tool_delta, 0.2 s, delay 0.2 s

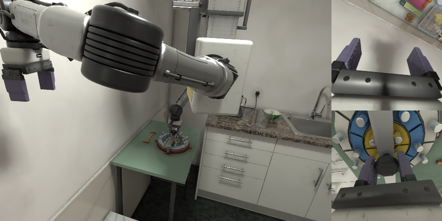R 99 645 1230, 0 100 1, -97 0 23, 42. L -327 145 466, 0 100 0, -3 0 -100, 94. Base. Camera 1572, 2 36 93, 100 -6 0

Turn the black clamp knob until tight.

R500500499500500558490 L500500500 B500500500
